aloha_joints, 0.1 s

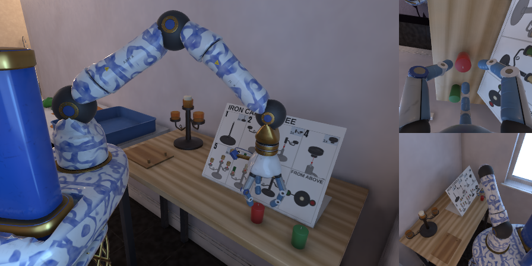R joints 75 49 -24 88 26 48 -54, 58 -543 77, 1 0 -100, 57 -82 0, 55, tips 0 -36 146, 31 18 146, -31 18 146. Torso joints 584. Base. Camera -545 -432 511, 92 10 -37, 11 -99 1
[1.311, 0.848, -0.425, 1.535, 0.449, 0.840, -0.941, 0.39, 0.000, -0.036, 0.146, 0.031, 0.018, 0.146, -0.031, 0.018, 0.146, 0.584, 0.000, 0.000, 0.000]

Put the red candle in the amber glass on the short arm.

[1.316, 0.854, -0.421, 1.542, 0.453, 0.827, -0.948, 0.34, 0.000, -0.032, 0.146, 0.027, 0.016, 0.146, -0.028, 0.016, 0.146, 0.584, 0.000, 0.000, 0.000]
